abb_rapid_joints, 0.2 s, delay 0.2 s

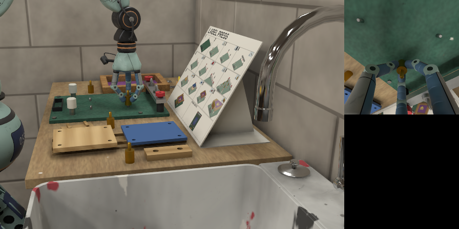R joints -12 21 119 -4 32 -5, 390 83 46, -1 -1 -100, 94 34 -1, 17, tips 0 -15 147, 14 8 146, -15 9 146. Torso joints 268. Base. Camera 266 -1184 391, 20 93 -30, 98 -21 1
MoveAbsJ [-11.7,21.0,119.3,-3.8,32.2,-5.3], vmax, fine, tool0;
g_MoveTo 16.5;
Set_thumb [0.0,-15.3,146.6];
Set_index [13.9,8.4,146.5];
Set_middle [-15.0,8.7,146.1];
Set_torso [268.3];
Set_base [0.0,0.0,0.0];

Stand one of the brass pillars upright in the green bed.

MoveAbsJ [-11.7,22.1,119.4,-3.9,31.0,-5.2], vmax, fine, tool0;
g_MoveTo 1.9;
Set_thumb [0.0,-9.7,144.1];
Set_index [7.3,4.4,143.4];
Set_middle [-8.4,5.1,143.0];
